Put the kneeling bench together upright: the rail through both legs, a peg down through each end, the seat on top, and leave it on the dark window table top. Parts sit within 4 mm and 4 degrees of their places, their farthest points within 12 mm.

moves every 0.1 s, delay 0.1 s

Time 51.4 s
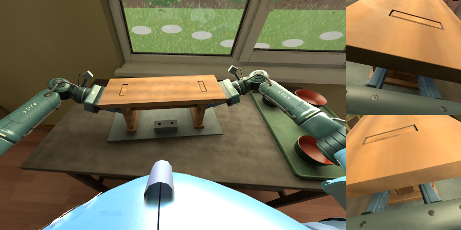C548 R531595355411544492492501600052e606572288 L448594349589544507508500400052e384572271

R500499500500501500460 L500500500500500500460
R500500500500500500460 L500500500500500500460
R500500501500500500460 L500500500500500500460
R500500500500500500467 L500500500500500500466
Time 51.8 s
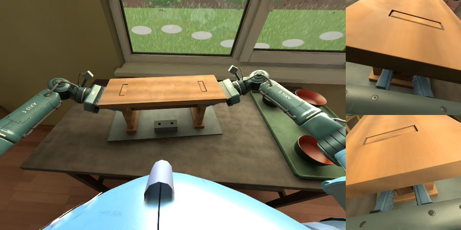C548 R531595355411544493493501600030e606572288 L448594348590544507508500400030e384572271

hold
R500500500
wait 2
R501495498 L500495499
R501490496 L501490496
R504490488 L504490488
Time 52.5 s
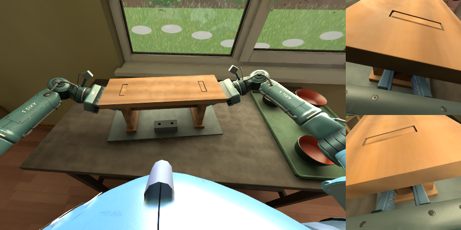C548 R532594354411544493493501600030e607572287 L448593347590544507508500400030e383571270

R507491479 L507491479
R511495467 L510495467
R514495459 L512494459
R516495453 L514494453
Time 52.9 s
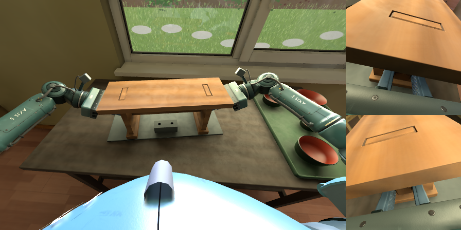C548 R536592341411545493493501600030e616569276 L452591335589545507508500400030e377570260

R516496452 L514495452
R517497451 L515497452
R518497452 L516497452
R520497457 L518497457
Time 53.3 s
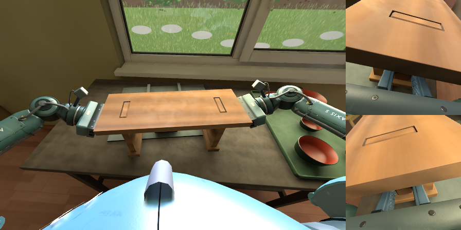C548 R542592321411544494493500600030e628559259 L459591315589545507508500400030e370565247

R524498463 L523498463
R532499475 L531499475
R540499486 L538499486
R546500496 L544499497
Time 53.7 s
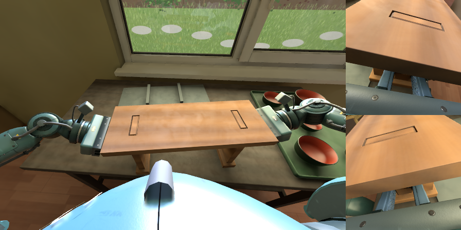C548 R555592310410544493493501600030e632541249 L472591304589545507508500400030e370566246

R550500501500500500500 L548499502
R551500503 L550499504
R550500503 L548499504e527521535
R541501503 L540499503e525516529
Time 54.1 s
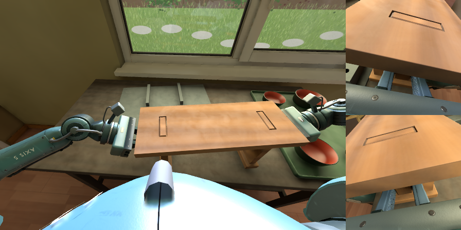C548 R573593311410543493492501600030e632536248 L490592304589545507508500400030e377574257

R531502502 L530500503e521513520
R519504501 L518503502e513510510
R510507500 L509506501e507507503
R504507500 L503505500e502504499
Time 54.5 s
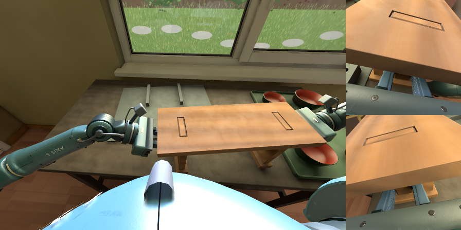C548 R585596312410543493492501600030e632538248 L501595305589545507508500400030e386581266

R502504500 L500502500e501502498
Le500501498
R501502500
L500500500500500498500
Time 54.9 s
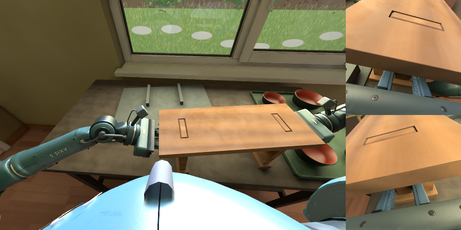C548 R585597312410543493492500600030e632539249 L501596306589545507507500400030e387581267

hold
hold
R500503500500500499522 L500502500500500499522
hold
